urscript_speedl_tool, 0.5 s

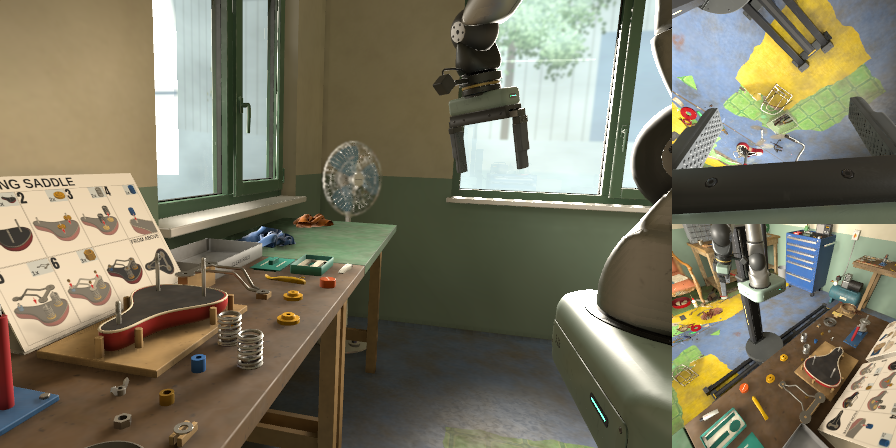R 271 -3 766, 21 98 4, -58 10 81, 110. Base. Camera 313, 0 15 99, 100 -3 0

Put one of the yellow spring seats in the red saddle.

speedl(in_tool([0.014, 0.087, 0.087, 0.73, -0.65, -2.15]), a=5)
rq_move(0)
set_base([0.000, 0.000, 0.000])
